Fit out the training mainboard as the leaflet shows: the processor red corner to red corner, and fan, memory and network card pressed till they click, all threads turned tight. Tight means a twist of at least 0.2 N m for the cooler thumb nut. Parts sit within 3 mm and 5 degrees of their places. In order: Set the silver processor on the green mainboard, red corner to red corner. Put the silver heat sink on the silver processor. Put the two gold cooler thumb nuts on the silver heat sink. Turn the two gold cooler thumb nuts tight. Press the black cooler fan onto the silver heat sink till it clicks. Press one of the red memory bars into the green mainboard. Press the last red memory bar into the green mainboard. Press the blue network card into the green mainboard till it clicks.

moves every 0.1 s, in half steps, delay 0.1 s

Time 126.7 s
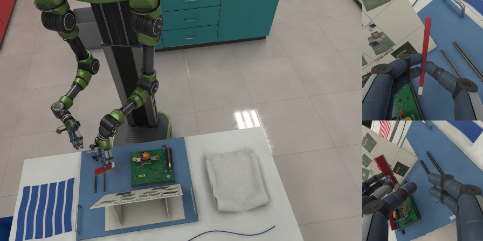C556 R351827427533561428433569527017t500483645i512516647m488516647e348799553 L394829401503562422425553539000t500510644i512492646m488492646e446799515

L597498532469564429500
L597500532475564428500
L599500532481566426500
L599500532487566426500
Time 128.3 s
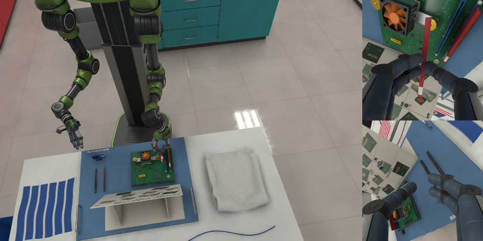C556 R351827427533561428433569527017t500483645i512516647m488516647e348799553 L463840423484595472595522521000t500510644i512492646m488493646e453800517

L510558498546524489500
L502530500524512494500
hold
hold
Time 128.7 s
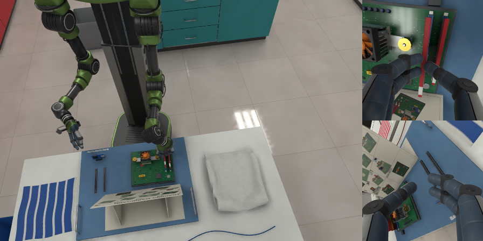C556 R351827426533561428432569527017t500483645i512516647m488516647e348799554 L465849423489599499599511512000t500510644i512492646m488493646e453798508

hold
hold
L500498500
hold
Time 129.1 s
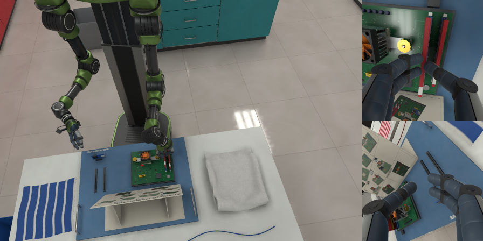C556 R351827427533561428433569527017t500483645i512516647m488516647e348799553 L465849424489599499599511512000t500510644i512492646m488493646e453798508

L500506502500500496500
L498514504502500492500
L496524504502500488500
L496526502502500486500
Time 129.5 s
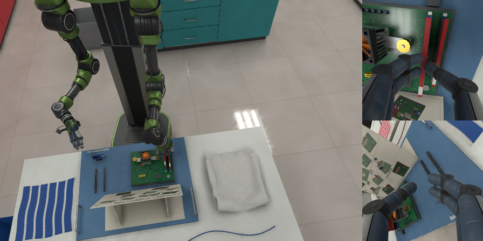C556 R351827427533561428433569527017t500483645i512516647m488516647e348799553 L465850424491600500599509512000t500510644i512492646m488493646e453798508

L498520500
L500510502500500494500
Lt500475486i500523487
hold
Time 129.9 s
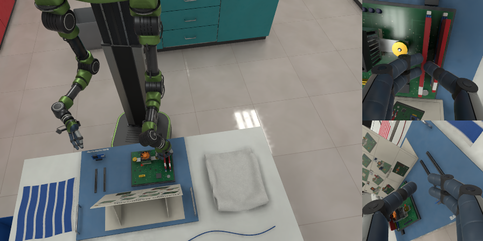C556 R351827427533561428433569527017t500483645i512516647m488516647e348799553 L465854423497600501599503512000t500510644i512492646m488493646e452798508

hold
hold
L502500500500500510500
L502500502500500518500
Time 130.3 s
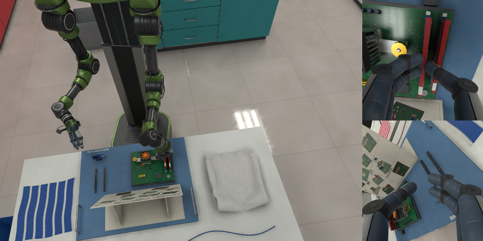C556 R351827427533561428433569527017t500483645i512516647m488516647e348799553 L465854424496600501599504512000t500510644i512493646m488493646e452798508

L502498502500500518500
hold
hold
hold
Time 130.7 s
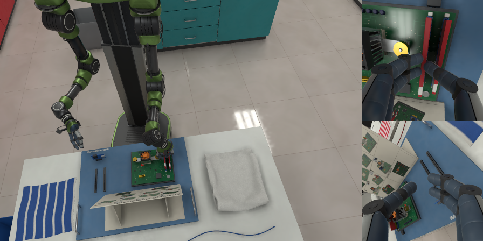C556 R351827427533561428432569527017t500483645i512516647m488516647e348799553 L465854424488599501599511512000t500510644i512493646m488493646e453798508

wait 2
L500500502
L502502502498500500500
L502504502
L500508502
L500510502
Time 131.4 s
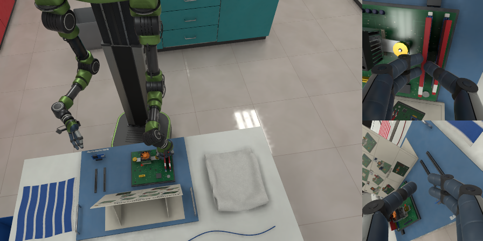C556 R351827427533561428433569527017t500483645i512516647m488516647e348799553 L465855424488599500599512512000t500510644i512493646m488493646e453798508

L500514502
L500514500
L500514500
L500512500
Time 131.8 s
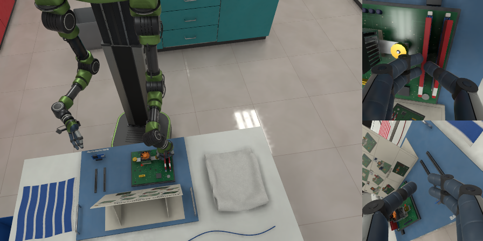C556 R351827427533561428433569527017t500483645i512516647m488516647e348799553 L465857424488599500599512512000t500510644i512493646m488493646e453798508

L500516502
L500520502
L500524502
L500528502t500474485i500522489m500521489
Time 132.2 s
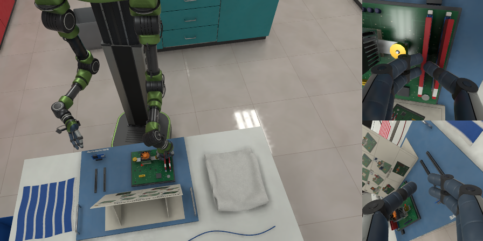C556 R351827427533561428433569527017t500483645i512516647m488516647e348799553 L465857424489599499599511512000t500510644i512493646m488492646e453798508

L500532502
L500500500
L500500500
hold
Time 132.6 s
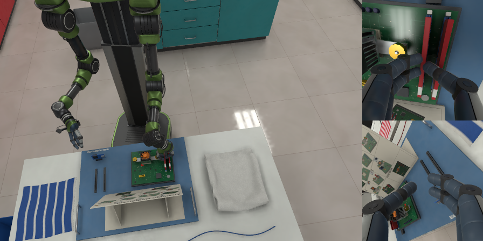C556 R351827427533561428433569527017t500483645i512516647m488516647e348799553 L465857424489599499599511512000t500509643i512492646m488492646e453798508

hold
hold
hold
L498498502
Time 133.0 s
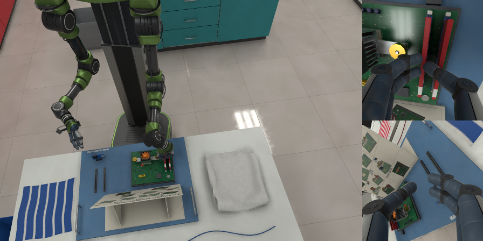C556 R351827427533561428433569527017t500483645i512516647m488516647e348799553 L465857424488599500599512512000t500509643i512492646m488492646e453798508

L498496502
hold
hold
hold
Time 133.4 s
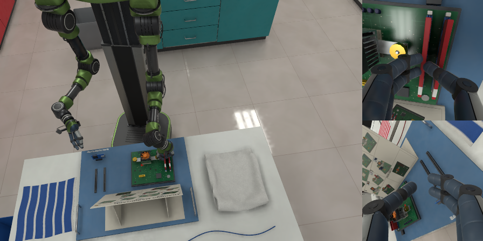C556 R351827427533561428432569527017t500483645i512516647m488516647e348799553 L465857424488599500599512512000t500510644i512492646m488492646e453798508

Lt500486493i500512495m500511495
Lt500499500i500501500m500501500
Lt500501500i500499500m500499500
L496498502t500502500i500497500m500497500
L496496500t500503499i500496499m500496499
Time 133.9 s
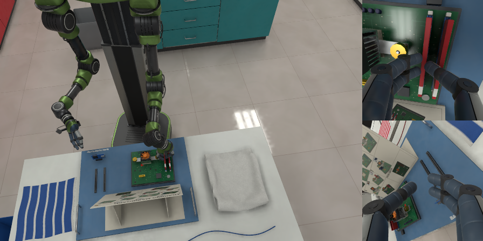C556 R351827427533561428433569527017t500483645i512516647m488516647e348799553 L465857424488599500599512512004t500512644i512491647m488491646e453798508

L496492500t500508500i500490500m500491500
L498482502t500512500i500489500m500489500
L496464502496498502500t500513501
L482432506478490510500t500512501
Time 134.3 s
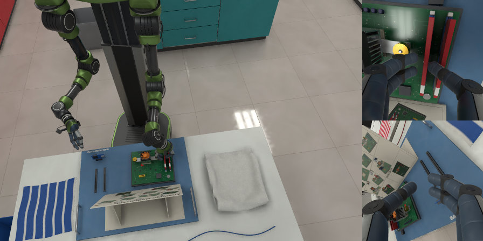C556 R351827427533561428433569527017t500483645i512516647m488516647e348799553 L464855423488599500599512512022t500520644i512481646m488482646e453798508

L460406509460482523500t500505501i500498500
L422410515451472539500t500497501m500499501
L384432516455468553500
L356464515469460567500t500496500
